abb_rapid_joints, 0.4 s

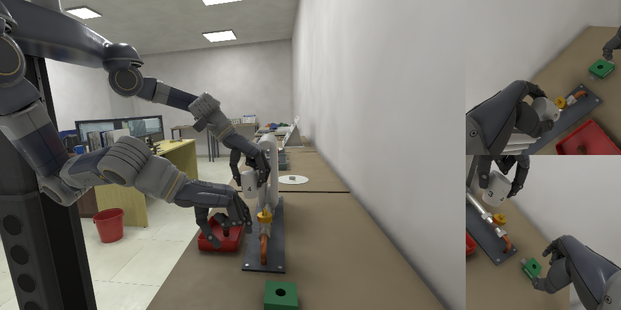R joints -87 27 104 110 12 -60 -52, 491 -135 136, 31 5 -95, 89 32 31, 32, tips 15 14 124, 15 79 125, 6 44 74, -10 40 66, -21 39 59. L joints 34 69 -97 104 31 -74 70, 503 71 178, 4 2 -100, -99 12 -4, 39, tips 15 -19 124, 24 -74 126, 5 -73 125, -10 -43 56, -22 -42 51. Torso joints 715. Base. Camera 588 -560 375, -19 96 -19, 98 19 -6
T_ROB_R: MoveAbsJ [-87.3,27.2,104.5,110.3,11.8,-60.4,-51.8], vmax, fine, tool0;
T_ROB_R: g_MoveTo 32.5;
T_ROB_R: Set_thumb [14.9,13.8,124.4];
T_ROB_R: Set_index [14.6,79.1,125.2];
T_ROB_R: Set_middle [6.2,43.6,74.2];
T_ROB_R: Set_ring [-9.9,40.2,66.2];
T_ROB_R: Set_little [-21.2,39.3,59.2];
T_ROB_L: MoveAbsJ [34.5,69.4,-97.0,103.9,31.4,-73.7,69.8], vmax, fine, tool0;
T_ROB_L: g_MoveTo 39.4;
T_ROB_L: Set_thumb [15.0,-19.4,124.2];
T_ROB_L: Set_index [23.6,-74.1,125.5];
T_ROB_L: Set_middle [5.5,-73.4,125.3];
T_ROB_L: Set_ring [-10.2,-42.8,55.6];
T_ROB_L: Set_little [-21.9,-41.6,51.0];
Set_torso [714.9];
Set_base [0.0,0.0,0.0];

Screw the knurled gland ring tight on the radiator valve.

T_ROB_R: MoveAbsJ [-87.4,27.2,104.6,110.2,11.8,-60.4,-51.9], vmax, fine, tool0;
T_ROB_R: g_MoveTo 32.4;
T_ROB_R: Set_thumb [14.9,13.6,124.4];
T_ROB_R: Set_index [14.6,78.9,125.2];
T_ROB_R: Set_middle [6.2,43.6,74.3];
T_ROB_R: Set_ring [-9.9,40.3,65.5];
T_ROB_R: Set_little [-20.9,39.4,59.3];
T_ROB_L: MoveAbsJ [27.9,70.0,-93.6,92.8,36.1,-70.3,66.5], vmax, fine, tool0;
T_ROB_L: g_MoveTo 24.5;
T_ROB_L: Set_thumb [18.7,-61.3,108.2];
T_ROB_L: Set_index [21.0,-51.0,119.4];
T_ROB_L: Set_middle [5.5,-53.5,118.3];
T_ROB_L: Set_ring [-10.7,-42.4,55.8];
T_ROB_L: Set_little [-21.2,-40.7,51.7];
Set_base [0.0,-0.1,0.0];
